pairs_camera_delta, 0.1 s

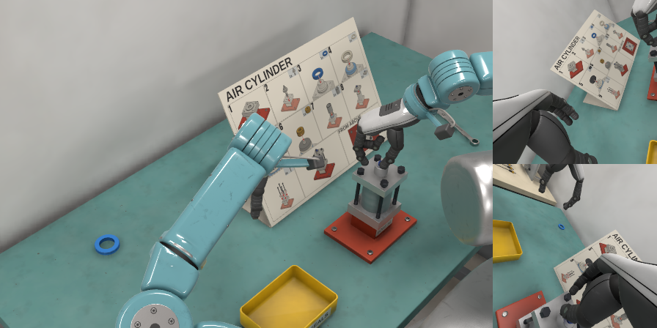R 237 -5 1234, 1 75 66, -96 -18 22, 9, tips 15 30 124, 15 64 125, 7 43 72. L 4 51 1116, 0 75 66, 27 64 -72, 63, tips 15 -8 125, 21 -86 126, 4 -86 126. Base. Camera 1005, 0 -75 -66

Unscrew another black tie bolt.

R: position x=-9 y=-6 z=+7 rotation rx=+0.4 ry=+21.5 rz=+19.5 grip=+1 thumb thumb_x=+0 thumb_y=+0 thumb_z=+0 index index_x=+0 index_y=+0 index_z=+0 middle middle_x=+0 middle_y=+0 middle_z=+1 | L: position x=+0 y=+0 z=+0 grip=+1 thumb thumb_x=+0 thumb_y=+0 thumb_z=+0 index index_x=+0 index_y=+0 index_z=+0 middle middle_x=+0 middle_y=+1 middle_z=-1 | base forward=+0 left=+0 turn_left=+0.0
